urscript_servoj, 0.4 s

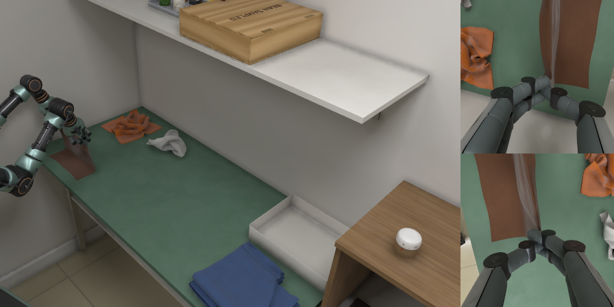R joints 37 -13 93 -8 -106 18, 639 -142 161, 40 9 -91, 89 -30 35, 0, tips 0 1 143, 12 -4 144, -12 4 147. L joints 51 -18 65 -2 -96 -4, 694 39 160, 31 -23 -92, -90 23 -36, 0, tips 0 12 143, 12 8 142, -12 4 144. Torso joints 662. Base. Camera -430 -1438 1243, 72 39 -58, 50 -87 4
servoj([0.6415, -0.2243, 1.6206, -0.1315, -1.8494, 0.3196]) # right
rq_move(255) # right
set_thumb([0.000, 0.001, 0.143]) # right
set_index([0.012, -0.004, 0.144]) # right
set_middle([-0.012, 0.004, 0.147]) # right
servoj([0.8897, -0.3065, 1.1365, -0.0318, -1.6798, -0.0774]) # left
rq_move(255) # left
set_thumb([0.000, 0.012, 0.143]) # left
set_index([0.012, 0.008, 0.142]) # left
set_middle([-0.012, 0.004, 0.144]) # left
set_torso([0.662])
set_base([0.000, 0.000, 0.0000])

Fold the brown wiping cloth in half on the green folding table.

servoj([0.6393, -0.2247, 1.5991, -0.1699, -1.7300, 0.2885]) # right
set_thumb([0.000, 0.025, 0.126]) # right
set_index([0.012, -0.023, 0.133]) # right
set_middle([-0.012, -0.021, 0.132]) # right
servoj([0.8942, -0.3022, 1.1044, -0.0152, -1.5559, -0.0944]) # left
set_thumb([0.000, -0.012, 0.130]) # left
set_index([0.012, 0.021, 0.133]) # left
set_middle([-0.012, 0.023, 0.133]) # left
set_base([0.000, 0.000, 0.0001])
